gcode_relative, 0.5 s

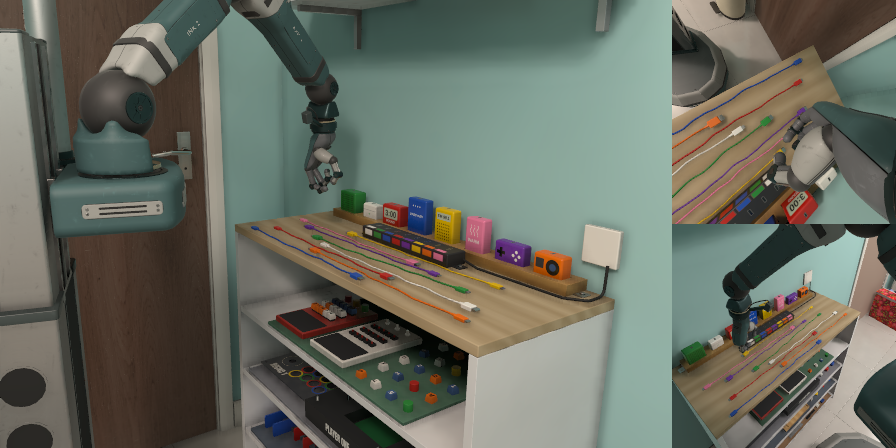R 516 295 126, 34 -49 -80, -35 73 -59, 10, tips 17 29 106, 18 65 107, 6 43 74. Base. Camera 89 -1000 376, 31 92 -24, 95 -32 1

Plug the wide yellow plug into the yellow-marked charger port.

G91 G1 X6.8 Y6.5 Z-3.4 A-3.2 B6.1 C19.1 S10.0
